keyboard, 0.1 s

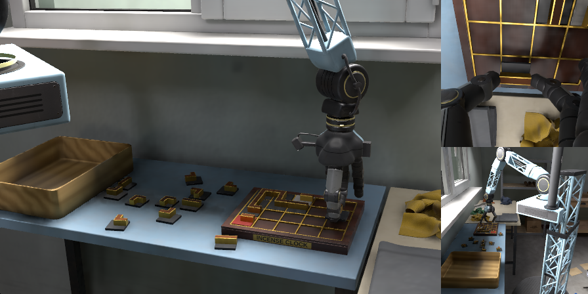R 240 554 1180, 0 100 -2, 37 2 93, 42, tips 0 -33 176, 30 99 175, 0 33 178, -30 99 175. Camera 624, -1 33 94, 100 3 0

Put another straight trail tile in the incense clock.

> f6 x14
